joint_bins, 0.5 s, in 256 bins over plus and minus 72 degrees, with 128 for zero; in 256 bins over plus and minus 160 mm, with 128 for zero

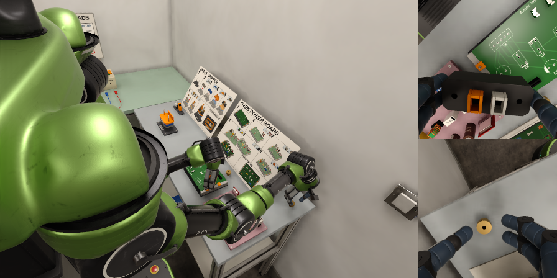R joints -10 38 58 -20 -64 -147, 738 -137 69, -4 1 -100, -94 33 4, 35, tips 0 -27 145, 12 26 147, -12 26 147. L joints -27 2 117 -38 -101 -123, 462 103 102, 0 0 -100, 71 70 0, 95, tips 0 56 145, 12 -56 147, -12 -56 146. Torso joints 674. Base. Camera 95 -411 847, 42 64 -64, 87 -49 7

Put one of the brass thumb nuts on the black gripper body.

128 130 124 128 130 127 71 128 128 128 128 128 128 128 128 128 128 128 128 128 128 128 161 128 128 128 128 128 128 128 128 128 128 128 128 128
